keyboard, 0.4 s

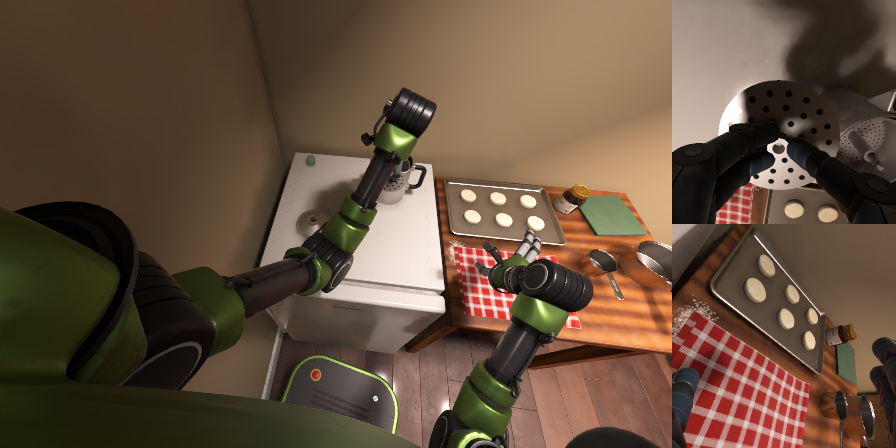R 439 610 316, 45 51 73, 60 -78 17, 126, tips 0 -75 146, 12 74 147, -12 74 147. L 145 525 517, 0 100 -2, 7 2 100, 6, tips 0 11 145, 12 -11 146, -12 -13 147. Base. Camera 1577, 0 83 55, 100 0 0

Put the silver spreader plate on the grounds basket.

L> d30 f12 w75 q2 x6
